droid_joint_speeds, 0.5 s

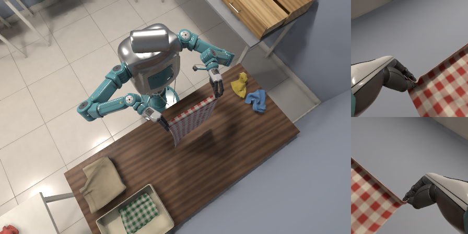R joints 121 63 -80 125 43 -54 69, 542 -193 557, 75 23 -61, 60 13 79, 0, tips 10 49 121, 20 39 121, 4 52 128. L joints 85 36 -36 125 32 -79 50, 539 121 556, 74 -29 -61, -60 13 -79, 0, tips 14 -41 124, 22 -49 125, 2 -49 125. Torso joints 305. Base. Camera 755 -288 1487, -24 16 -96, 55 83 0

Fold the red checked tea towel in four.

[0.01, 0.02, 0.01, 0.02, 0.01, -0.01, 0.00, 1.00, 0.000, 0.000, 0.000, 0.000, 0.000, 0.000, 0.000, 0.000, 0.000, 0.01, 0.00, 0.00, 0.02, 0.00, -0.02, 0.01, 1.00, 0.000, 0.000, 0.000, 0.000, 0.000, 0.000, 0.000, 0.000, 0.000, 0.000, -0.064, -0.020, 0.004]
